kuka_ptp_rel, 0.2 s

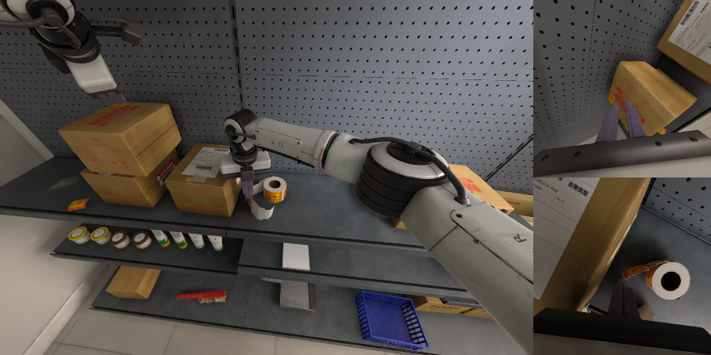R joints 89 -13 -93 45 -92 83 42, 545 98 938, 9 2 -100, 29 -96 0, 0. L joints 135 55 -115 100 -112 86 -10, 587 414 1238, 63 44 -64, -47 -43 -77, 17. Torso joints 393. Base. Head 5 41. Camera 154 7 1370, 75 6 -66, 8 -100 0

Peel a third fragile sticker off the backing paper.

L: PTP_REL {A1 -0.38, A2 0.46, A3 2.13, A4 5.79, A5 0.89, A6 2.30, A7 12.38}
